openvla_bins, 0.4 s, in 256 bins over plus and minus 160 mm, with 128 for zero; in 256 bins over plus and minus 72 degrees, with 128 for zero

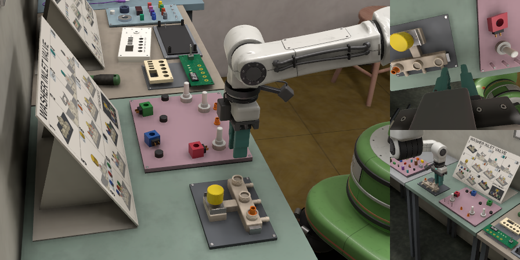R 90 36 1156, -2 84 55, -21 -54 82, 23. Base. Camera 744, 2 -84 -55

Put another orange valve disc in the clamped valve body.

117 85 190 128 128 128 64 128 128 128
